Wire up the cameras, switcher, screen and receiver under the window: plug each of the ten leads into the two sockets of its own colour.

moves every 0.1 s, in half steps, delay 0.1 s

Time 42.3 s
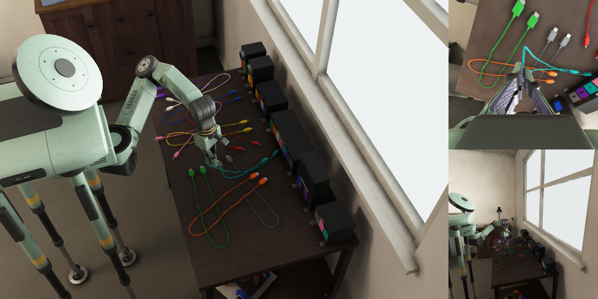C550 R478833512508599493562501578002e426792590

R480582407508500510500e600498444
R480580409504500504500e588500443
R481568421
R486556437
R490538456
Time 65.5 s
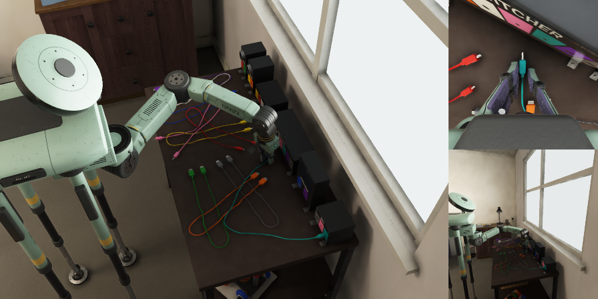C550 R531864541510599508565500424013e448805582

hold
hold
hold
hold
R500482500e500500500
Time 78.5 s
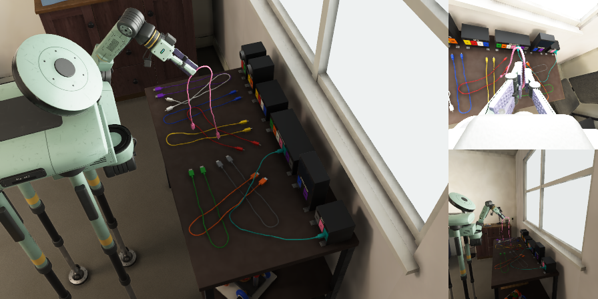C550 R464766556570569482513463408003e371794592

R532576409487508531500e548478504
R530582407491506532500e552474502
R530582409493506530500e556468498
R531586411497506530500e562462494
R531586413501504530500e572458489
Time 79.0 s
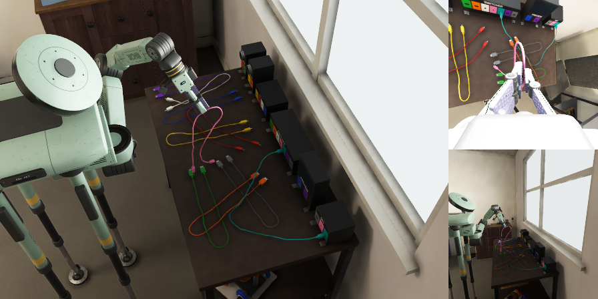C550 R472787531546584470518458411003e384787593

R531588411505502528500e602472490
R531588411509502528500e636498493
R531590413511502526500e658518486
R529594413515500523500e661524472
R527596415519500521500e648512454
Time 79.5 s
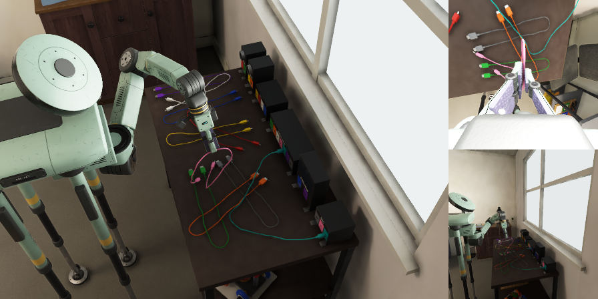C550 R481810508521594474525469408003e414783590

R527598419521500519500e640514441
R527600423523500517500e631514429
R525604425523500515500e627528421
R523604427518500509500e607530422
R521604429514500505500
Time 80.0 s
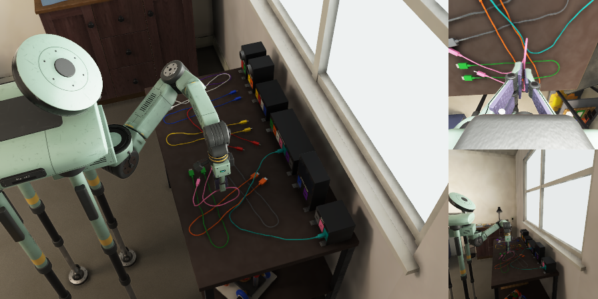C550 R487837486503600493528493404003e452788573

R520596437
R518580447
R513556463498498498500
R509534478
R506516490
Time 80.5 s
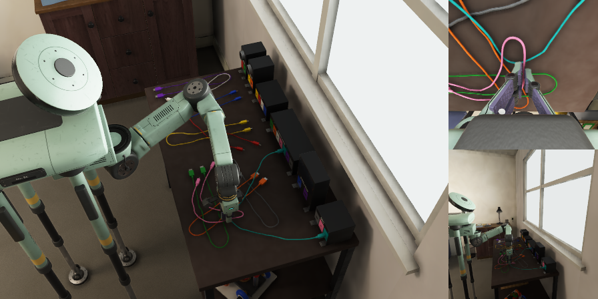C550 R492860471500600500528501404003e469795558

hold
hold
hold
hold
R500500500500500500533
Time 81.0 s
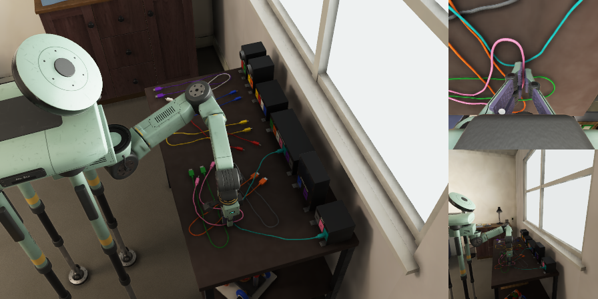C550 R492862470500600500529500404003e470796557

hold
hold
hold
hold
hold
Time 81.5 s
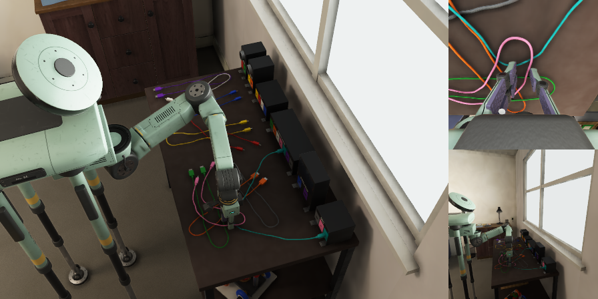C550 R492862470500600500529500404030e470796557

R500498500
R502482500
R500462502
R494434512500496500500
R487416527502488498500
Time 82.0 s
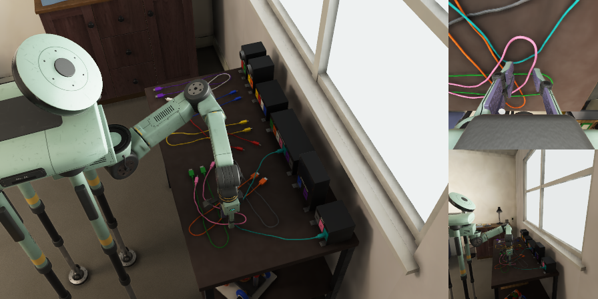C550 R492856470500600500529500404036e469794558

R476434549502470496500
R465470571504452494507e448494560
R461496586506442492500e445510566
R461506588506438492500
R461508586508436494500
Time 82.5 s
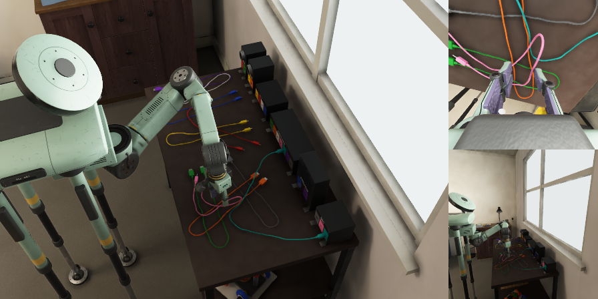C550 R484845487506600504562499421043e457789569

R463508585510436496500
R465506587510436496500e436504547
R467506587510438496500e440516544
R470508591510436498500e430504541
R469506589510438500500
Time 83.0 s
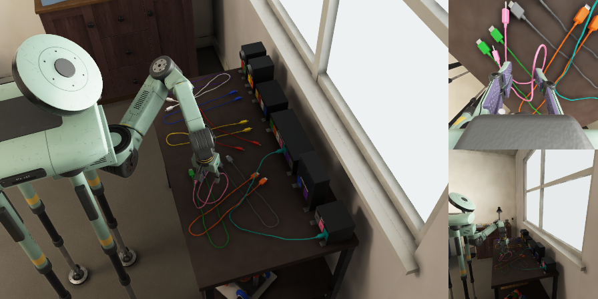C550 R475847510506599515595499469043e438788583

R470506591512438500500
R472506595512436500500
R472506591510448502500
R469506589508460502500
R473504569504476502500
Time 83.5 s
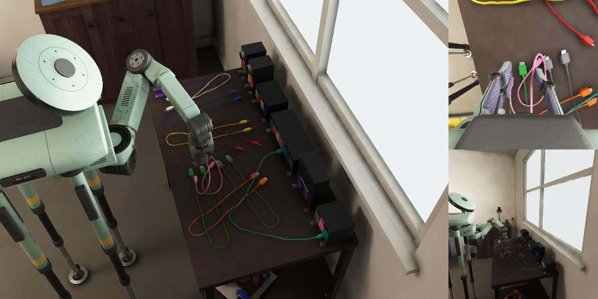C550 R467849535495597524598500522043e416785590

R482502543
R491500520502500500500
hold
hold
hold
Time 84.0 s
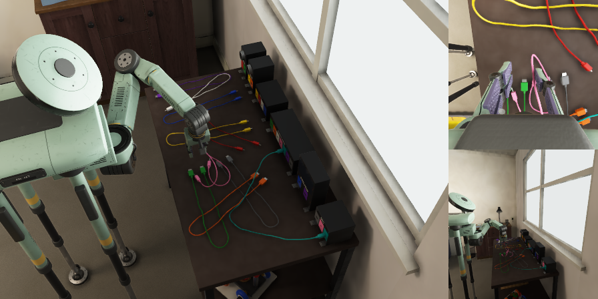C550 R463849543493597525596500528043e405786593

hold
R502500500
R510500494500506500500
R518500487500516500500
R525500479500532500500
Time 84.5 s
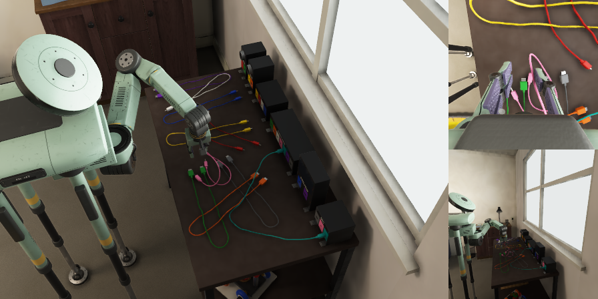C550 R464849542494597525597500525043e406786593

R529500475500544500500
R529500475500546500500
R527500479500540500500
R523500483500526500500
R520500487500512500500
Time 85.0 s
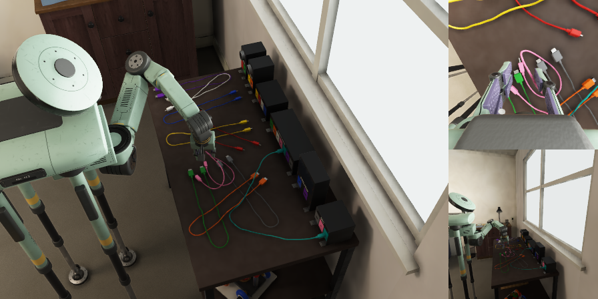C550 R472849536503597526599500490043e414788592

R510500494
hold
hold
hold
hold
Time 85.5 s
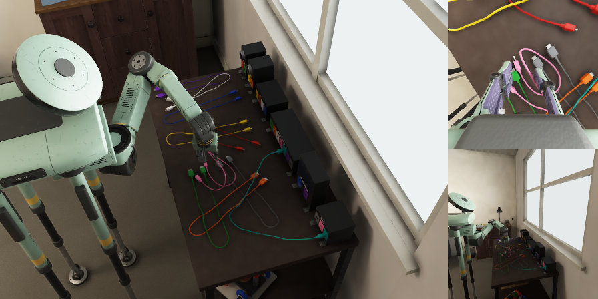C550 R474849535503597526599500487043e418789592

R494506510494488500475
R487516523490474498500
R479530537482456499500
R476542545478446499500
R481546533486462501500
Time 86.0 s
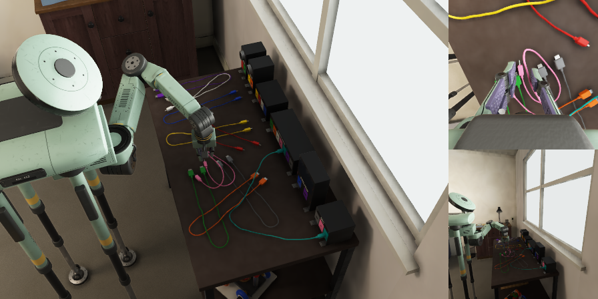C550 R470854541499599516599499511024e410792594

R492542512494486500500
R500530500
R502520496
R503510482
R507504468
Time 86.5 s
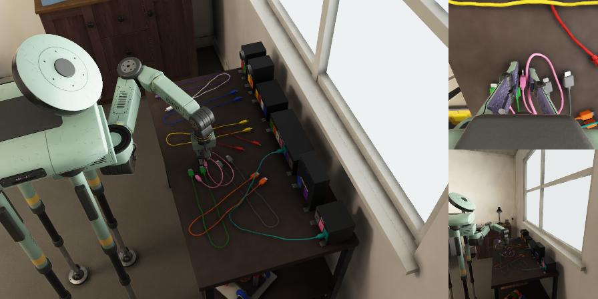C550 R469862543497599511597500522018e404799597

R508500460
R508500460
R507500476
hold
hold
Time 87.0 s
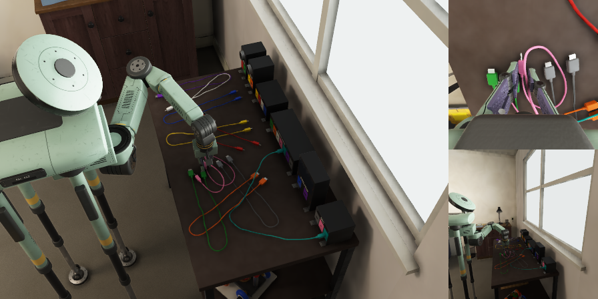C550 R471862535497599512598500522018e413797595

hold
hold
R498506496500496500500
R498510494500492500482
R498510494500494500500
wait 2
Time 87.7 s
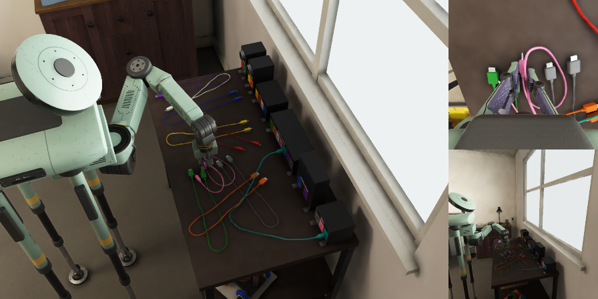C550 R470863534497599512597500526013e413797595

hold
hold
hold
hold
R502486498
